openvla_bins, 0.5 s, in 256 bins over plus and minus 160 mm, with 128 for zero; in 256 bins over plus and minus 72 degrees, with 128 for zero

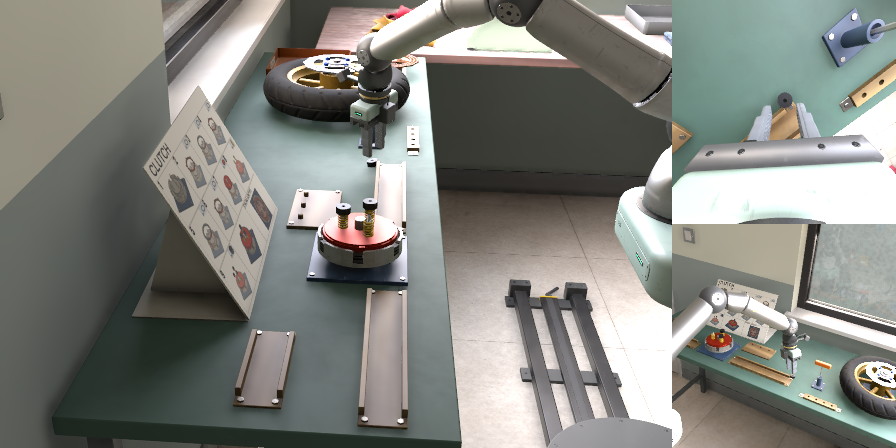R 82 -169 1810, 1 80 60, 61 -48 63, 35. Base. Camera 700, 2 -90 -44

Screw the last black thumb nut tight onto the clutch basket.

129 147 142 133 137 142 42 128 128 128
